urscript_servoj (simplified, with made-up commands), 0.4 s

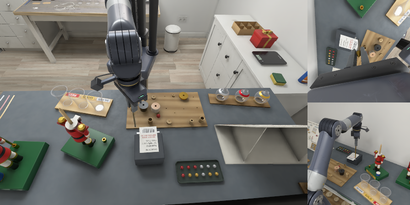R joints -26 43 47 0 90 62, 565 245 252, 0 0 -100, -59 -81 0, 14. Torso joints 511. Base. Camera 839 378 667, -59 -13 -79, -25 97 3
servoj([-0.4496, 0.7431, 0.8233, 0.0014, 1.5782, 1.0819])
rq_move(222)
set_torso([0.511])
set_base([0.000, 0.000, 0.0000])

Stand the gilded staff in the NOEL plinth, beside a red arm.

servoj([-0.2986, 0.7918, 0.7846, -0.0063, 1.5644, 0.9404])
rq_move(255)
